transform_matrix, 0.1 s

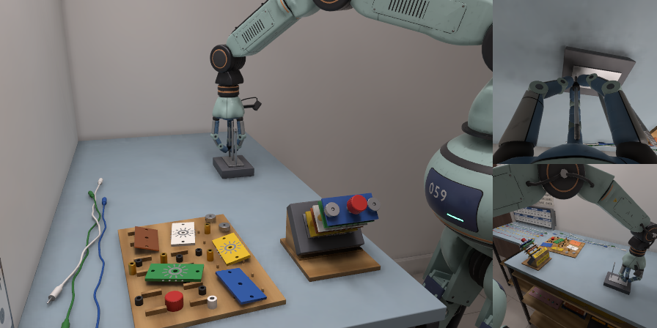R 426 -504 59, 0 0 -100, 35 94 0, 8, tips 0 -11 146, 12 6 147, -10 6 146. Base. Camera 708 654 405, -26 -91 -32, -96 28 0
matrix: -0.937 0.350 -0.002 0.426 0.350 0.937 0.000 -0.504 0.002 -0.001 -1.000 0.059; gripper: 0.008; thumb: 0.000 -0.011 0.146; index: 0.012 0.006 0.147; middle: -0.010 0.006 0.146
base: 0.000 0.000 0.000

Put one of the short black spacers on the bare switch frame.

matrix: -0.937 0.350 -0.001 0.426 0.350 0.937 -0.002 -0.504 0.000 -0.002 -1.000 0.056; gripper: 0.000; thumb: 0.000 -0.009 0.145; index: 0.009 0.004 0.145; middle: -0.007 0.005 0.144
